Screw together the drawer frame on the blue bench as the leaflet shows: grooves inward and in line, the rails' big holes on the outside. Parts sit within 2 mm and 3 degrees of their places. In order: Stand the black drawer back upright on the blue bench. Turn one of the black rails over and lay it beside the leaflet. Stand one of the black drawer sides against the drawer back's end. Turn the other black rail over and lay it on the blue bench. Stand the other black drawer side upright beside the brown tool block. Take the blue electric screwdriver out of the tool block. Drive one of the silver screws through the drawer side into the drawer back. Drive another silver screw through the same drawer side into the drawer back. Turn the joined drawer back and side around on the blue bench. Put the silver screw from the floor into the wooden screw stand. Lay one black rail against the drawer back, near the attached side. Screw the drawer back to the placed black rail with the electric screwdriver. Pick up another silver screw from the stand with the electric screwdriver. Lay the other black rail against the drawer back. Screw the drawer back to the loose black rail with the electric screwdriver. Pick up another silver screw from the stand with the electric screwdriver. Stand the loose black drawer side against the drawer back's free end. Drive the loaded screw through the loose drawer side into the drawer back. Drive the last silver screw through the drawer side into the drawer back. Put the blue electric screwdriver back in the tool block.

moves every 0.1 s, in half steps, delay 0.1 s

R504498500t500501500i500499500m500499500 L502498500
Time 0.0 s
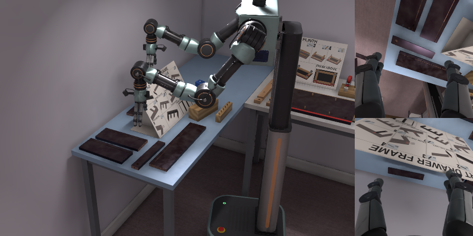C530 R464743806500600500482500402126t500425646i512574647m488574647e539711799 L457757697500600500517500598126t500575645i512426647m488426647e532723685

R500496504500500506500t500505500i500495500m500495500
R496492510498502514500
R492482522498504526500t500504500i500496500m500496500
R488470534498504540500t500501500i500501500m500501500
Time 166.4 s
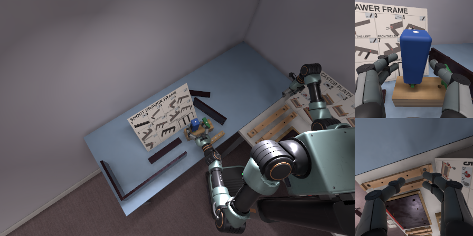C566 R681753404503600497593498536035t500473645i512526647m488526647e687711328 L527759350463521590592499538065t500542645i512460646m488460647e552705229

Lt500495500i500505500m500505500
Lt500495500i500505500m500505500
Lt500495500i500505500m500505500
Lt500495500i500505500m500505500
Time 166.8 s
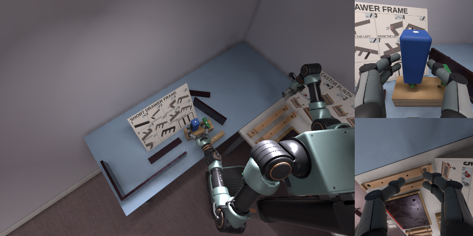C566 R681753404503600497593498536035t500473645i512526647m488526647e687711328 L527759350463521590592499538055t500537645i512464646m488464647e552705229

Lt500495500i500505500m500505500
Lt500495500i500505500m500505500
Lt500495500i500505500m500505500
Lt500495500i500505500m500505500
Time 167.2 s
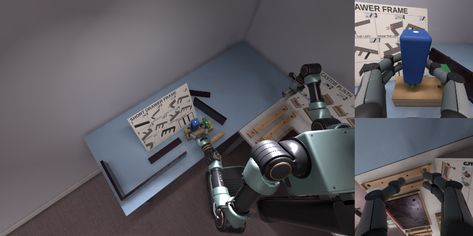C566 R681753404503600497593498536035t500473645i512526647m488526647e687711328 L527759350463521590592499538043t500530645i512471646m488471647e552705229

Lt500499500i500505500m500505500
Lt500492498i500505499m500506499
Lt500476491i500517495m500517494
Lt500462482i500527490m500528489
Lt500460478i500531487m500531486
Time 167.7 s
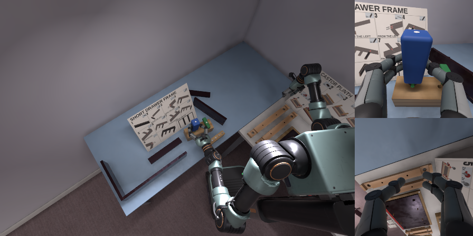C566 R681753404503600497593498536035t500473645i512526647m488526647e687711328 L527759350463521590592499538036t500527645i512474646m488474647e552705229

Lt500460479i500532487m500532487
Lm500533486
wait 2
L501488497
L501476497
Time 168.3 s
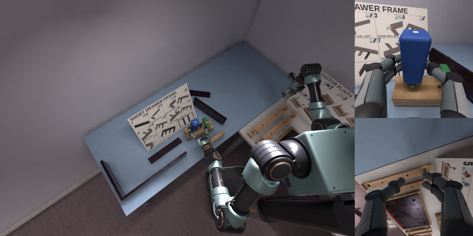C566 R681753404503600497593498536035t500473645i512526647m488526647e687711328 L527759350463521590592499538035t500526644i512474646m488474646e552705229

L502458499
L501444497
L501436497
L501432497
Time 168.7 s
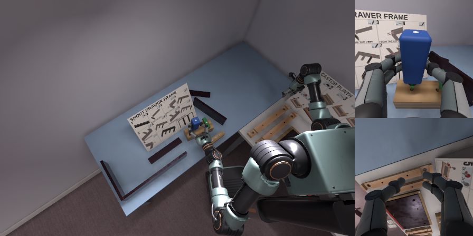C566 R681753404503600497593498536035t500473645i512526647m488526647e687711328 L527752350463521590592499538035t500526644i512474646m488474646e548702227

L496424495
L489424490
L482426484502498499500
L476434482501496497500
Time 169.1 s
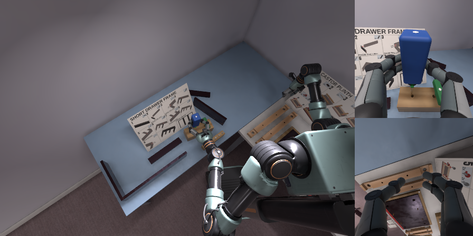C566 R681753404503600497593498536035t500473645i512526647m488526647e687711328 L526737349463521590592499538035t500526644i512474646m488474646e535693225

L471444485505492491500
L463456491508482479500
L454474495512470465500
L450492502515460453500
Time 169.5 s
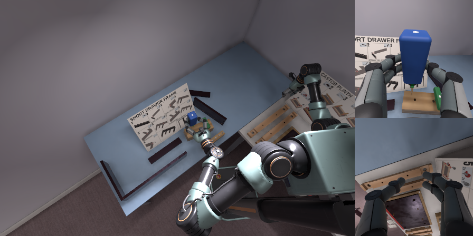C566 R681753404503600497593498536035t500473645i512526647m488526647e687711328 L520726347459523588590491544035t500526644i512474646m488474646e512675233

L448506502519454447500
L454512502521454446500
L462516498521454446500
L468518498521454446500
